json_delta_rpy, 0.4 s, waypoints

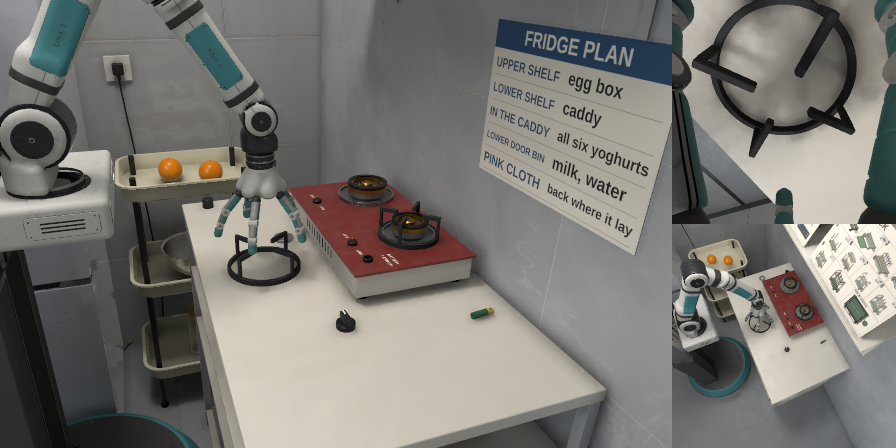R 463 -20 96, 0 0 -100, 18 -98 0, 158, tips 0 -96 143, 91 -30 143, 56 78 143, -56 78 143, -91 -30 143. Base. Camera 236 -1107 626, 31 85 -42, 94 -34 2

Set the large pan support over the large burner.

{"arm": {"position": {"x": -0.2, "y": 1.5, "z": -71.0}, "rotation": {"roll": -0.1, "pitch": 0.2, "yaw": 0.5}, "thumb": {"thumb_x": 0.0, "thumb_y": -0.5, "thumb_z": -0.6}, "index": {"index_x": -0.2, "index_y": 0.5, "index_z": -0.1}, "middle": {"middle_x": 0.0, "middle_y": 0.2, "middle_z": -0.1}, "ring": {"ring_x": 0.0, "ring_y": 0.2, "ring_z": -0.1}, "little": {"little_x": 0.1, "little_y": 0.5, "little_z": -0.1}}, "base": {"forward": 0.0, "left": -0.1, "turn_left": 0.0}}
